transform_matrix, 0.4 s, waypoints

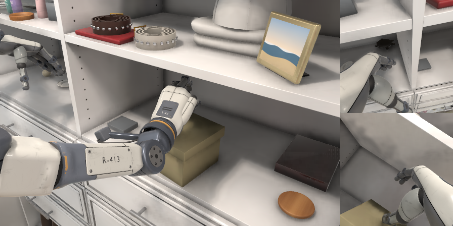R 438 -404 163, 82 23 -52, 50 13 86, 80, tips 15 -1 124, 24 94 125, 6 94 125, -10 40 67, -21 40 60. L 319 -28 181, 9 -46 -88, -99 -15 -3, 96, tips 15 12 123, 21 -106 124, 4 -106 125, -13 -107 122, -28 -104 102. Camera -56 -760 481, 69 54 -48, 62 -79 0
right matrix: -0.262 0.501 0.825 0.438 0.965 0.128 0.230 -0.404 0.010 0.856 -0.517 0.163; gripper: 0.080; thumb: 0.015 -0.001 0.124; index: 0.024 0.094 0.125; middle: 0.006 0.094 0.125; ring: -0.010 0.040 0.067; little: -0.021 0.040 0.060
left matrix: 0.120 -0.988 0.093 0.319 -0.874 -0.150 -0.463 -0.028 0.471 -0.025 -0.882 0.181; gripper: 0.096; thumb: 0.015 0.012 0.123; index: 0.021 -0.106 0.124; middle: 0.004 -0.106 0.125; ring: -0.013 -0.107 0.122; little: -0.028 -0.104 0.102

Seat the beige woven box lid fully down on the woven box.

right matrix: -0.259 0.499 0.827 0.447 0.966 0.127 0.226 -0.405 0.008 0.857 -0.515 0.152; ring: -0.010 0.040 0.066; little: -0.021 0.040 0.059
